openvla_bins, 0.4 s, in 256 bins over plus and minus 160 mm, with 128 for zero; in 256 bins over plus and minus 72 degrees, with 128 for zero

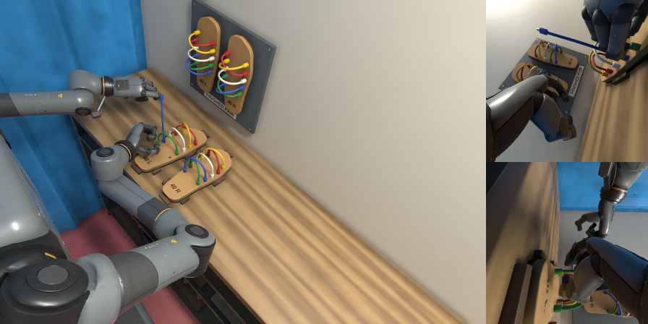R -282 -69 977, 63 8 77, -28 -91 32, 8, tips 17 29 108, 25 64 109, 6 43 75, -13 40 66. L -318 -225 1032, 41 6 91, -90 16 40, 15, tips 17 -25 107, 26 -68 109, 6 -44 75, -13 -40 66. Base. Camera 779, 15 -64 -75

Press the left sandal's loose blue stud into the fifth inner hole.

140 145 76 128 130 129 22 128 128 128 128 128 128 128 128 128 128 128 128 146 145 147 85 130 94 38 128 128 128 128 128 128 128 128 128 128 128 128 128 128 128
